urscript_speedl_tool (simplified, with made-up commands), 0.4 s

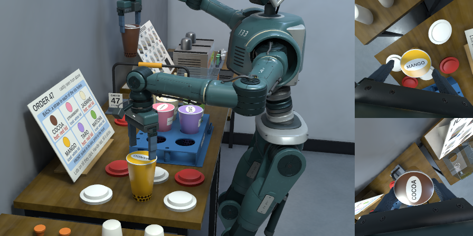R -199 427 2079, 1 100 0, 59 -1 81, 89. L -92 604 1245, 1 100 -1, -56 2 83, 99. Base. Camera 769, 1 38 93, 100 -1 0

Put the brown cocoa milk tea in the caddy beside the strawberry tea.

right: speedl(in_tool([-0.165, -0.133, -0.043, 0.01, 0.01, 0.13]), a=5)
right: rq_move(55)
left: speedl(in_tool([0.000, 0.000, 0.000, 0.00, 0.00, 0.00]), a=5)
left: rq_move(26)
set_base([0.000, 0.000, 0.000])
